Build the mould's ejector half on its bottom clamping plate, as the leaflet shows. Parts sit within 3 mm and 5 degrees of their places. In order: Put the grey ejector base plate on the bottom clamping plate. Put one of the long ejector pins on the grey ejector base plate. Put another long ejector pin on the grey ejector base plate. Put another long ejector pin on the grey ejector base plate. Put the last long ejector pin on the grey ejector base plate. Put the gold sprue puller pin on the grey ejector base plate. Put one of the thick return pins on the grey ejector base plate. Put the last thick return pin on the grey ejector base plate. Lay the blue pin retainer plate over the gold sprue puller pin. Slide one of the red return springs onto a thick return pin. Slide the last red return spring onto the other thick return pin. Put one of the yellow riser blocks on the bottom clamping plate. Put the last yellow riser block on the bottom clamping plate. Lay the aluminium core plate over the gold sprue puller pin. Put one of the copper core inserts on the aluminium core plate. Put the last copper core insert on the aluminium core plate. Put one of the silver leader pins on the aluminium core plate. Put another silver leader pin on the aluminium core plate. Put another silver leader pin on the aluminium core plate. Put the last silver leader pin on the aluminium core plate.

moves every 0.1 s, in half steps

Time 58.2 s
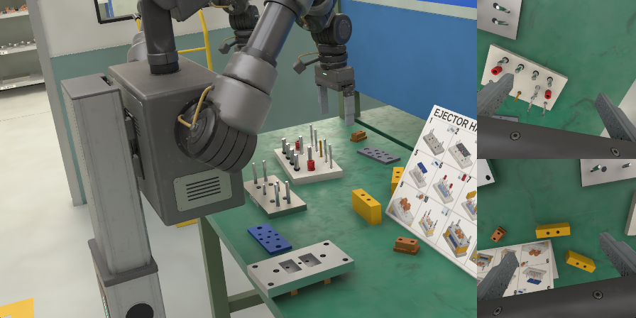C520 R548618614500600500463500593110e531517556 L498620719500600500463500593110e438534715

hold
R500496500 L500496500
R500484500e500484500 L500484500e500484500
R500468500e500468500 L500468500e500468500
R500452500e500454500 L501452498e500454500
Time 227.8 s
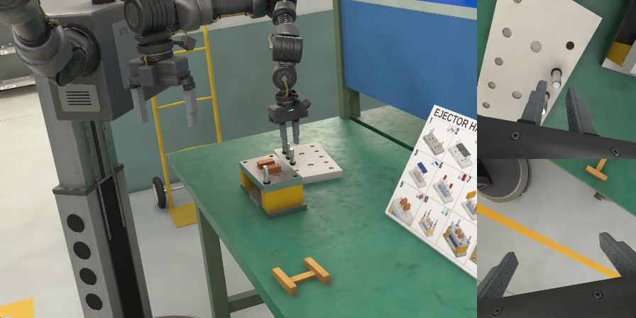C520 R456588545500600500587500451110e397508528 L524663701500600500407500463027e529560752

hold
hold
L500520500
L502542499
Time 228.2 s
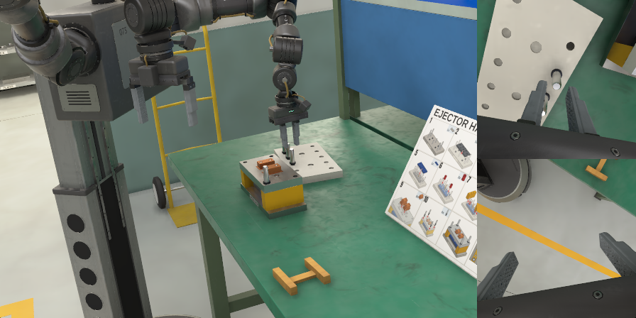C520 R456588545500600500587500451110e397508528 L524665701500600500407500463027e529561751

L500554500
L500546500
L500528500
L500512500
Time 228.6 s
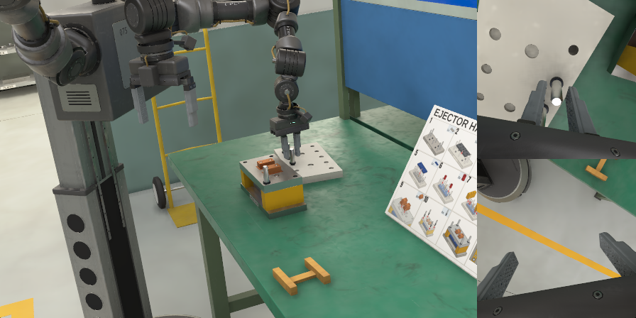C520 R456588545500600500587500451110e397508528 L524673701500600500407500463027e529567750

hold
L498500501500500500480
L500498500
hold
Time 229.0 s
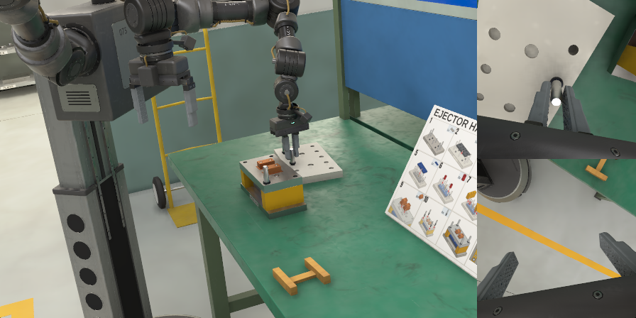C520 R456588545500600500587500451110e397508528 L524673701500600500407500463013e529567750

hold
L500500500
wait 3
L500474500
L498446496e502460504
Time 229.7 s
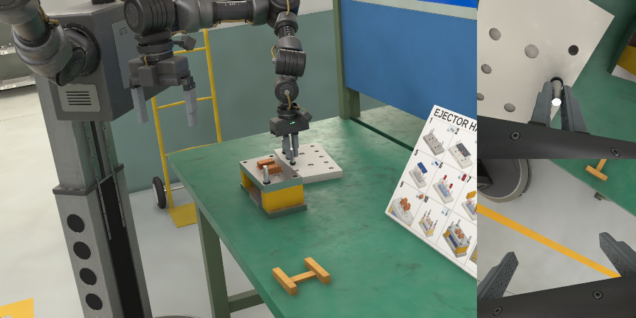C520 R456588545500600500587500451110e397508528 L524672701500600500407500463013e529567750

L499418481e505440491
L497414460e507438469
L498428427e512448441
L496456406e513472412
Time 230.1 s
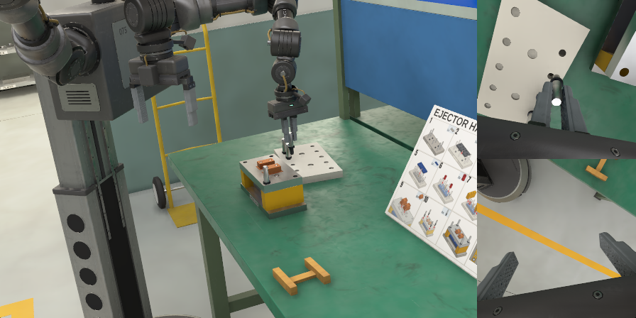C520 R456588546500600500587500451110e397508528 L523657694500600500407500463013e530556745

L496472391e512486398
L497478389e507490396
L497482389e501488392
L495482389
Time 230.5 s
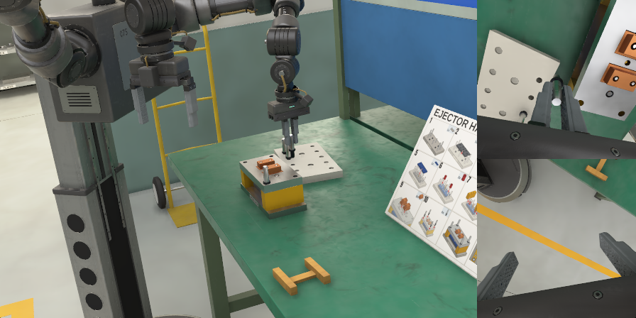C520 R456588545500600500587500451110e397508528 L523652673500600501407500463013e532553725

L495482389
L495484388
L497484389
L496486391
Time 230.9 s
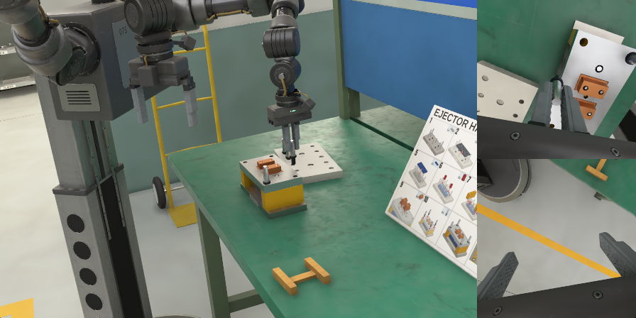C520 R456588545500600500587500451110e397508528 L522649651500600501407500463013e529552704

L496496411
L497504434
L499508466497500499500
hold
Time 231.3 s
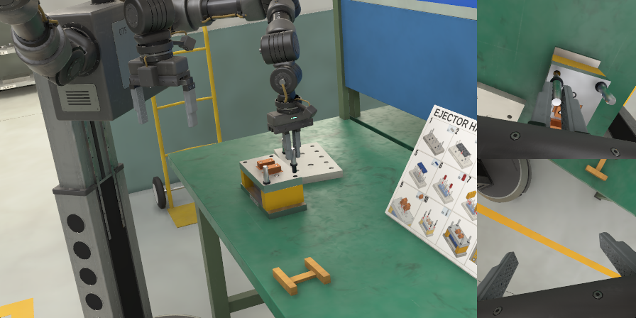C520 R456588545500600500587500451110e397508528 L521649637500600500407500463013e525553692

hold
hold
hold
L498506501
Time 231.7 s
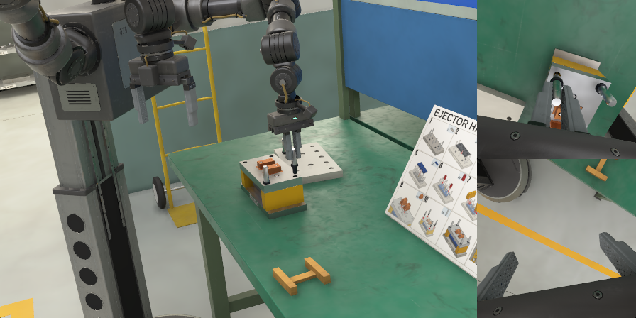C520 R456588545500600500587500451110e397508528 L521649637500600499407500463013e525553692

L498516501
L499524503
L501526502
L501528502
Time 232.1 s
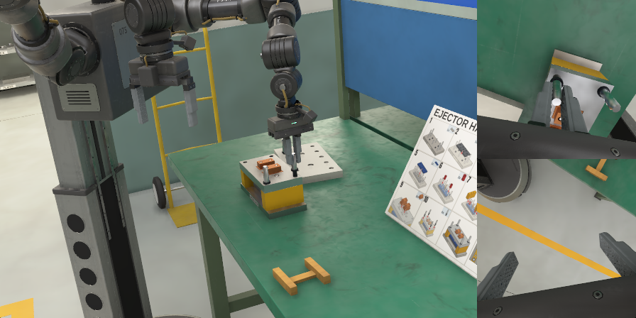C520 R456588545500600500587500451110e397508528 L521653637500600499407500463013e525556692

L500526500
L500516500
L498506501
hold
